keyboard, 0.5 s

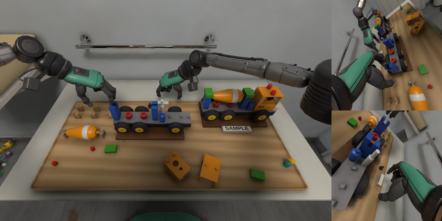R 14 461 467, 2 99 13, -99 0 15, 48, tips 15 3 124, 15 90 125, 6 43 74, -10 41 66, -21 39 59. L -227 376 352, 0 100 1, -97 0 -25, 52, tips 15 -14 125, 24 -81 125, 6 -81 126, -10 -41 65, -22 -40 58. Base. Head 0 43. Camera 1291, 0 77 64, 100 0 0

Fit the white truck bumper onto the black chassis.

R> a21 f30 w17 q3 L> a48 f9 s20 q33 z23 thumb 0 5 0 index 0 -4 0 middle 0 -5 0 little 0 1 2
